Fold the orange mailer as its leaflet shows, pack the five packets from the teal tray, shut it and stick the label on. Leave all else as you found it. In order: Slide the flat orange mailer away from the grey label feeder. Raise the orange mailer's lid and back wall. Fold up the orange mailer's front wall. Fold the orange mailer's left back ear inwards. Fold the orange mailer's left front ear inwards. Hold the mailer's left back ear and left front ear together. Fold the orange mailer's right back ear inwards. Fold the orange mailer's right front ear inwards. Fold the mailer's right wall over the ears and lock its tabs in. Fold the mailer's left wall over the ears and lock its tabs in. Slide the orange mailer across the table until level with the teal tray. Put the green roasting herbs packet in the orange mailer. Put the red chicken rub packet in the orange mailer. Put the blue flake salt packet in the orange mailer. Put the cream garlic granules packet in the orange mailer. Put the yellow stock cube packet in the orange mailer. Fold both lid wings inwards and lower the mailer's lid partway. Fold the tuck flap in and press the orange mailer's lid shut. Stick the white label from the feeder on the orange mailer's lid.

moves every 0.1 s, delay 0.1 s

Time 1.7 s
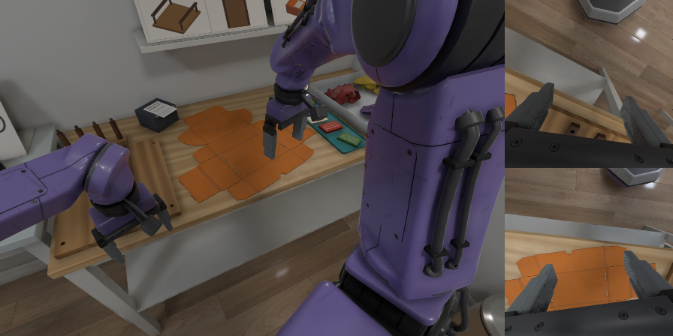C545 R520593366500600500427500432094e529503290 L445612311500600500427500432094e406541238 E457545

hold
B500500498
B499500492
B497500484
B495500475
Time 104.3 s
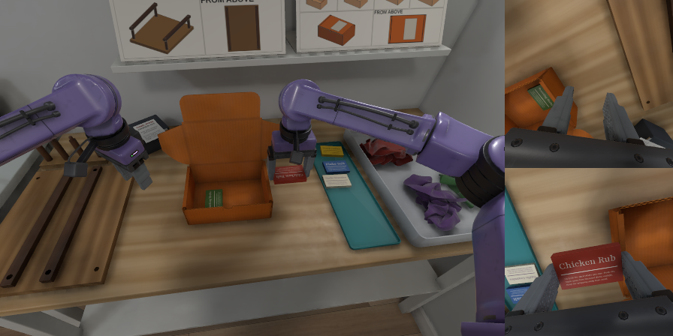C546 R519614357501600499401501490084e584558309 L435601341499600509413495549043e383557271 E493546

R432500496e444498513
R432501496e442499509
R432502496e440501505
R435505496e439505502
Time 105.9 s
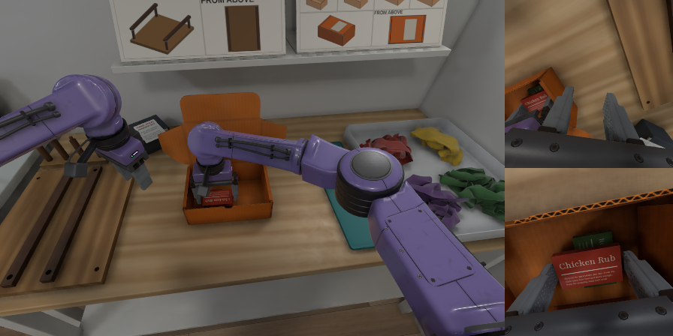C546 R475637355501600500401501490093e547570312 L435602341499600509413495549043e383557271 E493546

R507441501500499500500e509473499
R516441501500497500500e517473499
R534456502500492500500e533479501
R551474503499488500500e549487501
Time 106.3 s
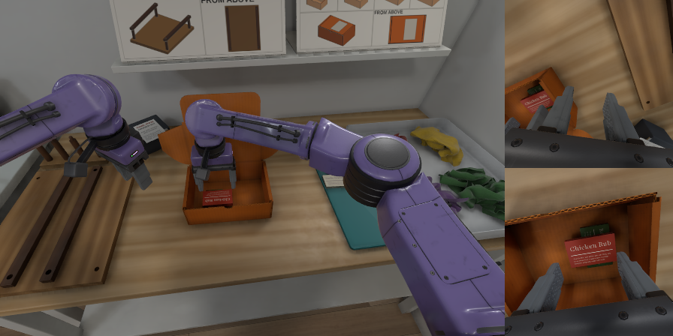C546 R479618355500600500401500488076e553560313 L435602341499600509413495549043e383557271 E493546

R563489504499485500500e559496500
R567496503499484500500e562503497
R569499503500484499500e559505494
R568500503500484499500e557507490
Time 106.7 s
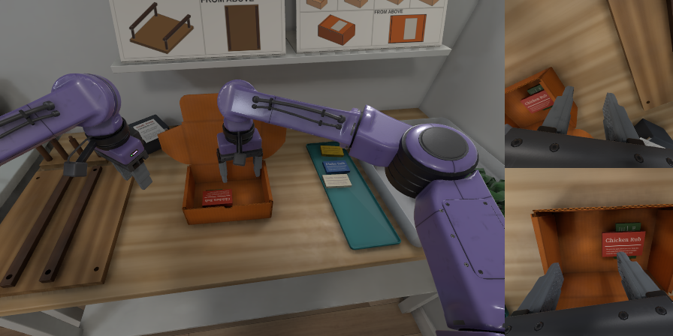C546 R499614356500600500404500471076e573560312 L434601341499600509413495549043e383557271 E493546

R567501504499482499500e553508487
R565502505499480499500e547510486
R560504507499479499500e541511485
R553505508500478499500e534512486
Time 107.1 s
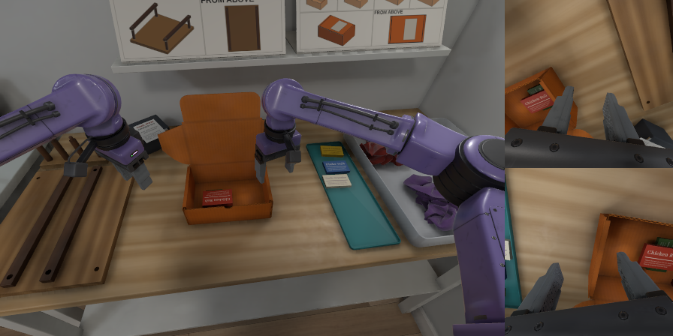C546 R518614357500600500411500454076e587562308 L435602341499600509413495549043e383557271 E493546

R545506508500477499500e527513488
R539505509500476499500
R534506509499476499500
R531506510500477499500
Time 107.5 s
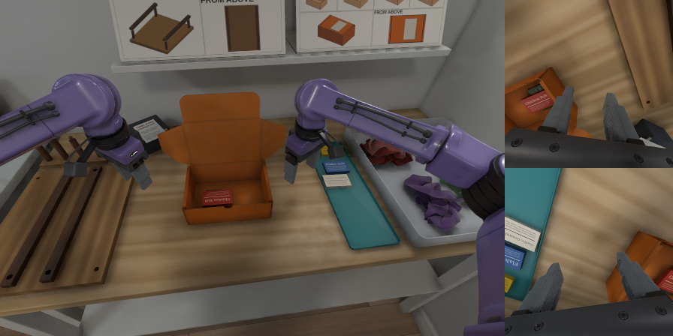C546 R535615360500600500426500432076e597566304 L435602341499600509413495549043e383557271 E493546

R529507510500477500500
R527506510500477500500
R526506510500477500500e508512496
R524506510500477499500
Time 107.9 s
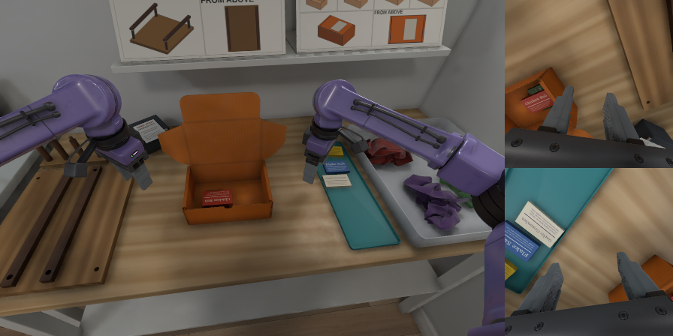C546 R545618363500600500448500415076e601569302 L435602341499600509413495549043e383557271 E493546

R524506510500477500500
R524507510500477500500
R524506510500477500500
R523507510500477500500
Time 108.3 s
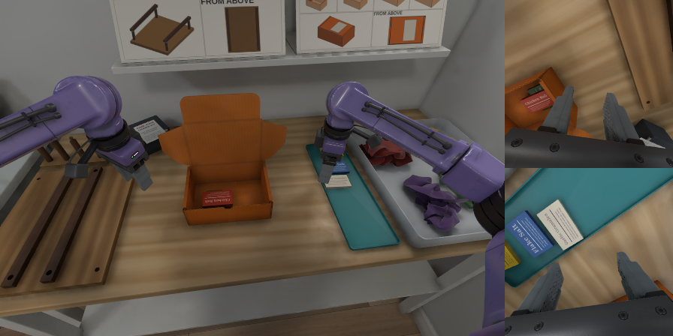C546 R553620367500600500473500404076e604573300 L435602341499600509413495549043e383557271 E493546

R524506510501477500500
R523506509501478500500e505509496
R516504506500485500500
R508502503500492499500
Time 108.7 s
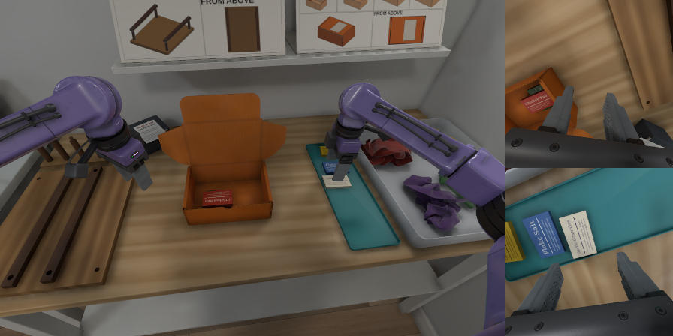C546 R562622370500600500503500400076e605576299 L435602341499600509413495549043e383557271 E493546

hold
R500500500
hold
hold
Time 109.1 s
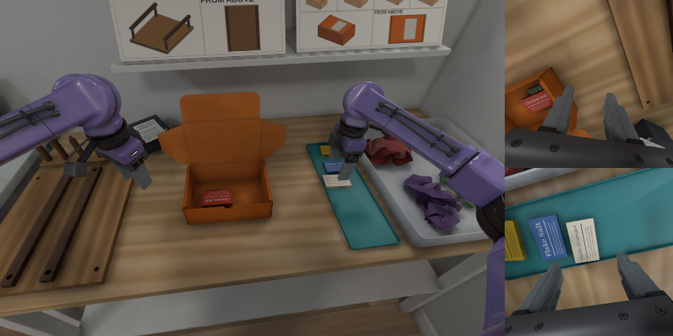C546 R563622371501600500507500400076e605575299 L435601341499600509413495549043e383557271 E493546

R501500504500508500514
R502500508500516500500
R503500511500522500500
R503500511500524501500
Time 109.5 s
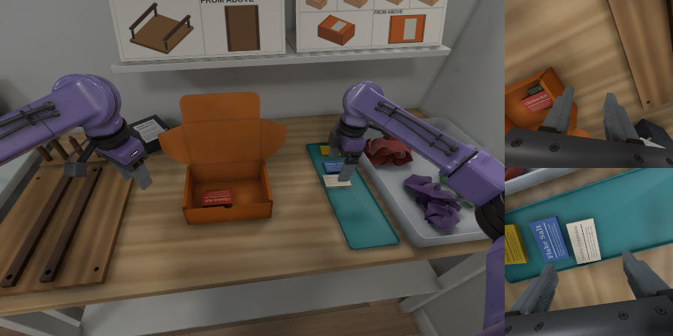C546 R564622373501600500497500400090e604574300 L435601341499600509413495549043e383557271 E493546

R504500511500524501500e493500505
R503500511501524500500
R504500511501524500500
R503500511500524500500
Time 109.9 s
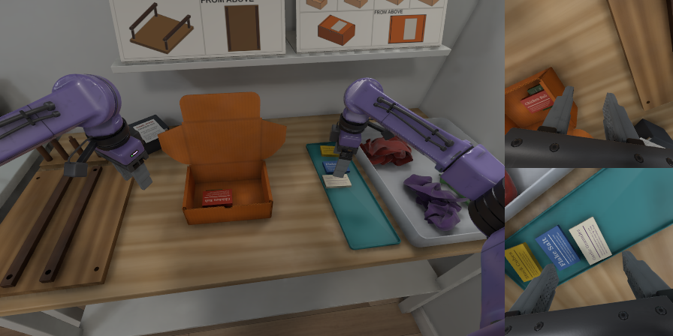C546 R565622376500600500472500404090e602574301 L435601341499600509413495549043e383557271 E493546

R504499511500524500500
R503499511500524500500
R503500512501524500500
R503500512501524500500
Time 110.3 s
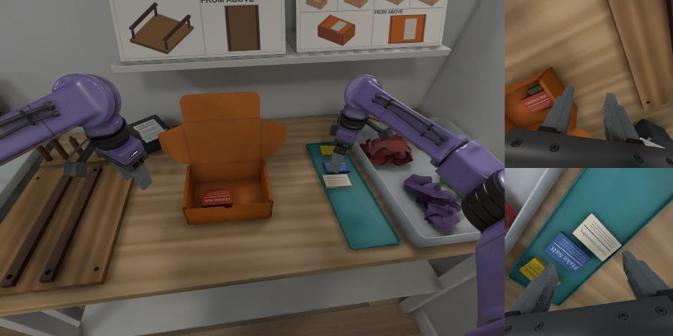C546 R566622380500600500443500418090e598572303 L435601341499600509413495549043e383557271 E493546

R504500511500524500500e491500505
R503500511500524500500
R503500511500524500500
R503500511500524500500
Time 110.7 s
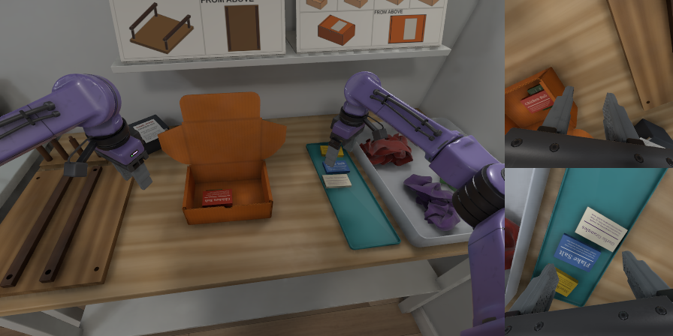C546 R567622384500600500424500435090e596572305 L435601341499600509413495549043e383557271 E493546

R504500511500524500500
R504500511501523500500
R504500512501523500500
R503500512501524500500
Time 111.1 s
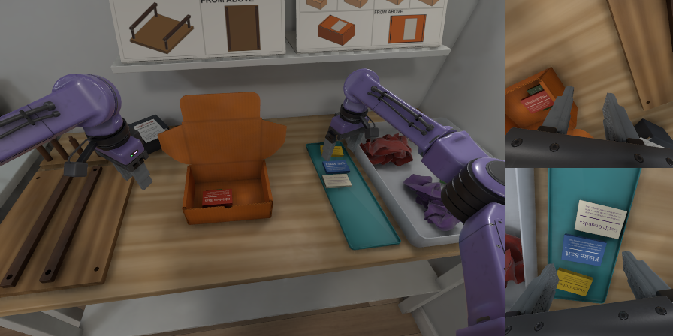C546 R568623388500600500409500459090e592570307 L435601341499600509413495549043e383557271 E493546

R503500511500524500500
R503500510500523500500e484500507
R503499507500516500500e489502504
hold
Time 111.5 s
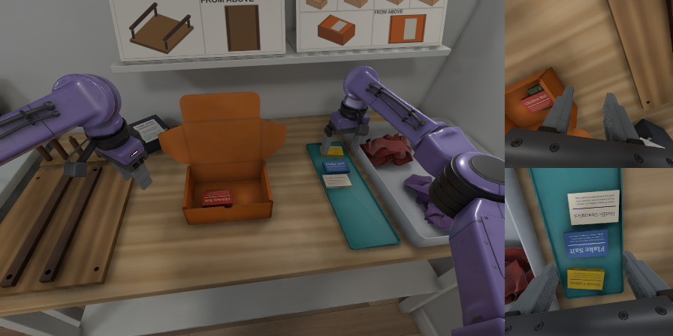C546 R569623391500600500401500486090e586570309 L435601341499600509413495549043e383557271 E493546

hold
hold
hold
R501516495500499500503
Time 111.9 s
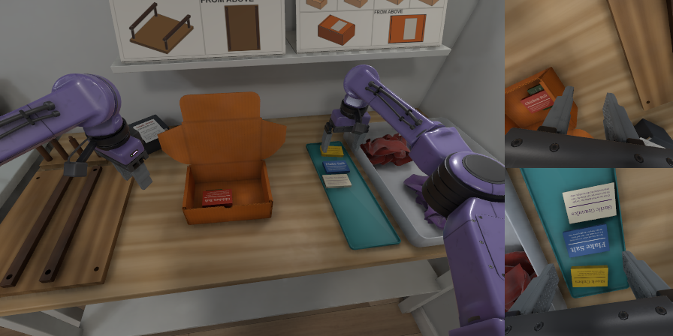C546 R570622392500600500400500493090e585570310 L435601341499600509413495549043e383557271 E493546

R502531491
R503539489500499500496
R503536492
R501530495
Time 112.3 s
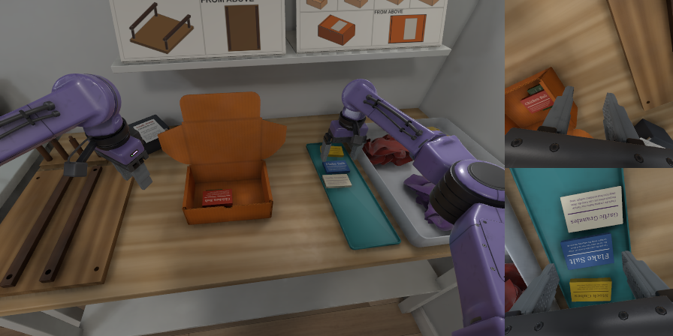C546 R570632390500600500400500492089e589573308 L435601341499600509413495549043e383557271 E493546

R500524498
R500516499
hold
hold
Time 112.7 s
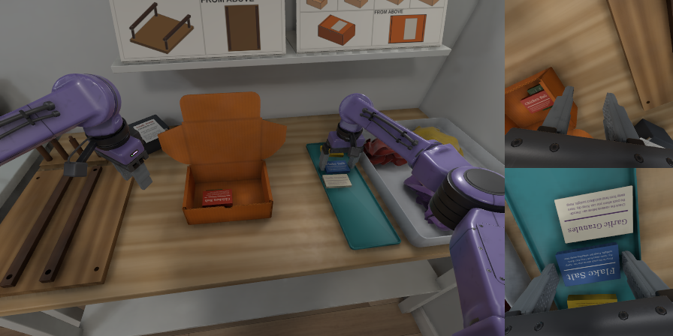C546 R571640389500600500400500492089e590576308 L435601341499600509413495549043e383557271 E493546

R500500500500500500473
hold
hold
hold
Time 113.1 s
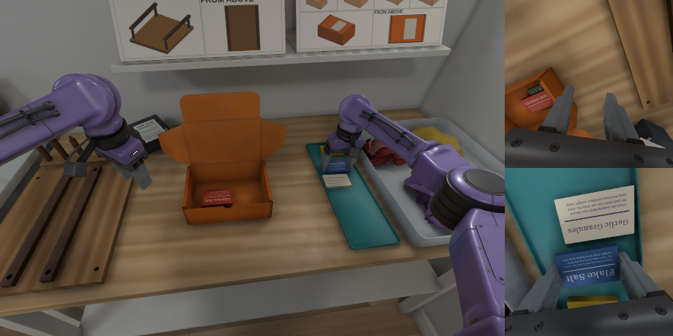C546 R571640389500600500400500492077e590576308 L435601341499600509413495549043e383557271 E493546

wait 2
R496480497500497500500e504496499
R492463493500493500500
R485459487500487500500
R479469482500482500500
